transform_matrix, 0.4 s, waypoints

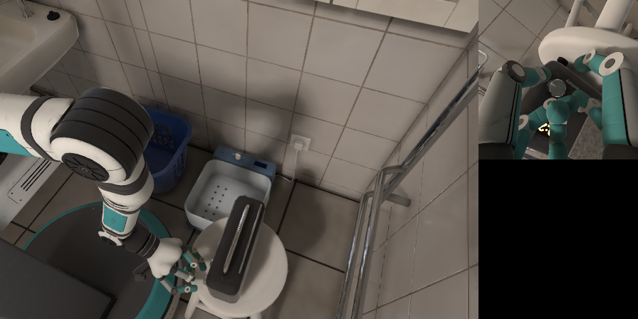R 86 -426 513, -2 -79 -62, 97 -16 18, 37, tips 0 -28 147, 43 -14 147, 16 23 146, 13 -18 90, 14 5 117. Camera -61 -602 1376, 51 21 -83, 38 -93 0
matrix: 0.245 0.970 -0.016 0.086 0.594 -0.163 -0.788 -0.426 -0.766 0.183 -0.616 0.513; gripper: 0.037; thumb: 0.000 -0.028 0.147; index: 0.043 -0.014 0.147; middle: 0.016 0.023 0.146; ring: 0.013 -0.018 0.090; little: 0.014 0.005 0.117

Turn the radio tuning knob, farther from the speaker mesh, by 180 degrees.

matrix: -0.251 0.896 -0.366 0.091 0.562 -0.173 -0.809 -0.430 -0.788 -0.408 -0.461 0.511; gripper: 0.036; thumb: 0.000 -0.029 0.147; index: 0.042 -0.014 0.146; middle: 0.017 0.024 0.146; ring: 0.012 -0.017 0.094; little: 0.017 0.006 0.113
